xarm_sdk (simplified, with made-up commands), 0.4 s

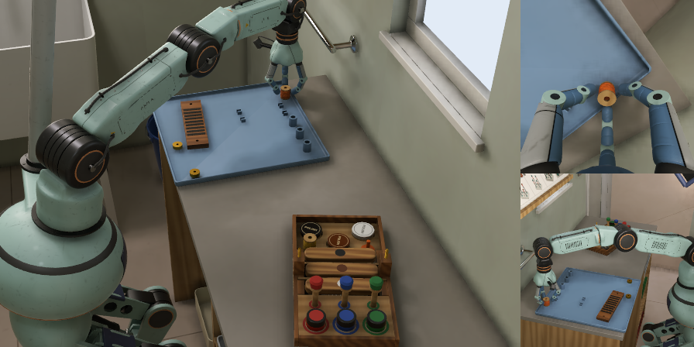R 574 355 39, 0 0 -100, 97 23 0, 38, tips 0 -27 147, 24 13 146, -23 13 146. Base. Camera -55 -1416 1189, 24 75 -61, 95 -30 0
arm.set_servo_cartesian([574.3, 355.3, 38.9, -179.9, -0.3, 103.4])
arm.set_gripper_position(225)
arm.move_thumb(0.0, -26.9, 146.5)
arm.move_index(23.7, 13.2, 146.2)
arm.move_middle(-22.8, 13.2, 146.2)
base.move(0.0, 0.0, 0.0)

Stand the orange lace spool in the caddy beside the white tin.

arm.set_servo_cartesian([574.0, 355.4, 36.9, -179.9, -0.3, 103.4])
arm.set_gripper_position(175)
arm.move_thumb(0.0, -22.4, 146.5)
arm.move_index(21.3, 12.2, 146.2)
arm.move_middle(-20.9, 11.7, 146.1)
